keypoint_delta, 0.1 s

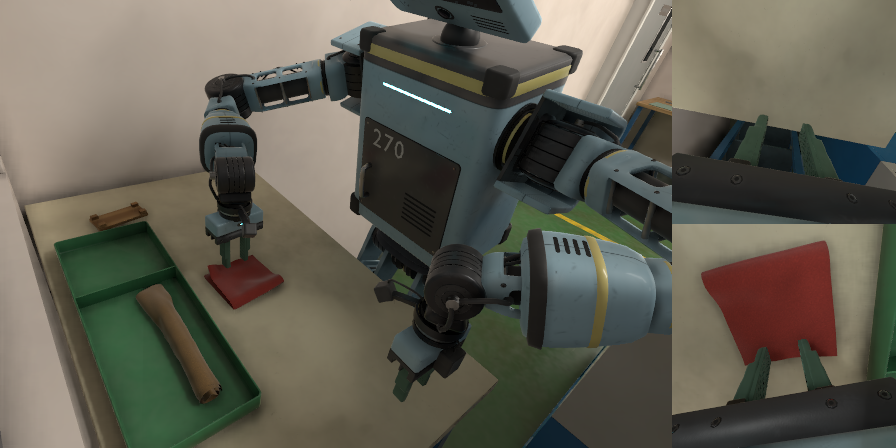R -142 574 675, 1 100 0, -72 1 -69, 34. L 190 503 350, -1 100 0, 78 1 62, 38. Base. Camera 1465, 8 55 83, 99 -15 0

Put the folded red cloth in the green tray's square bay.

R493492467514497515496503498 L500500500 B500500500
